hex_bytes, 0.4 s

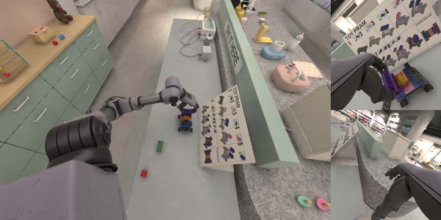R 345 579 -257, 1 96 26, 76 -18 63, 96, tips 15 -12 123, 26 105 124, 5 106 125, -16 106 122, -40 102 103. L 139 640 410, -1 100 0, -100 -1 6, 58, tips 15 -11 124, 24 -83 126, 5 -83 125, -12 -43 56, -28 -40 51. Base. Head 68 57. Camera 770, 0 84 54, 100 0 0

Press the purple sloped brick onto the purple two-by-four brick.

80080080080080080000080080080080080080080080080080080080080080080081D7EF8307FF7F183C8E2800800800800800800800800800800800800800800800800800800800800
